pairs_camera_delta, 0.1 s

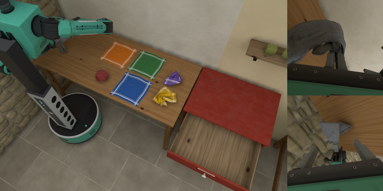R -687 -584 1938, -59 19 79, 54 81 21, 95. L -810 -538 2033, 61 -55 58, 48 -33 -81, 4. Base. Camera 2385, -4 -52 -85

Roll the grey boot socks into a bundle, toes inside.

R: position x=+0 y=+0 z=+0 | L: position x=-1 y=+10 z=+6 rotation rx=+0.6 ry=-4.8 rz=+4.7 grip=-4 | base forward=+0 left=+0 turn_left=+0.0
